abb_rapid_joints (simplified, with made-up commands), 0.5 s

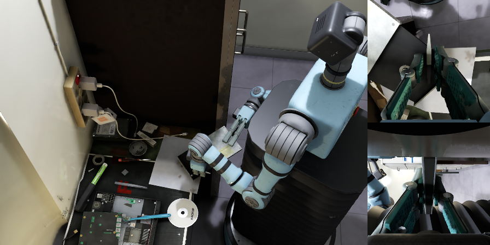R joints 2 -4 64 79 -86 -25, 286 45 742, -1 99 -14, 4 -14 -99, 11. L joints 0 6 114 14 -110 22, 312 205 738, 6 -13 -99, -29 95 -14, 17. Torso joints 319. Camera -108 881 2258, 32 -45 -83, -82 -57 -2
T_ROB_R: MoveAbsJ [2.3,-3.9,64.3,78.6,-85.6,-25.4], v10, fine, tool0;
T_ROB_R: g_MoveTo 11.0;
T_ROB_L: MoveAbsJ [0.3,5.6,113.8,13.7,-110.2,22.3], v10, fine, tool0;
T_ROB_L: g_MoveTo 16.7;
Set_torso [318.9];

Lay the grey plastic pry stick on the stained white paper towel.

T_ROB_R: MoveAbsJ [2.4,-3.9,64.0,78.9,-85.7,-25.8], v10, fine, tool0;
T_ROB_R: g_MoveTo 0.0;
T_ROB_L: MoveAbsJ [0.1,5.5,114.0,13.5,-110.1,22.3], v10, fine, tool0;
T_ROB_L: g_MoveTo 13.0;
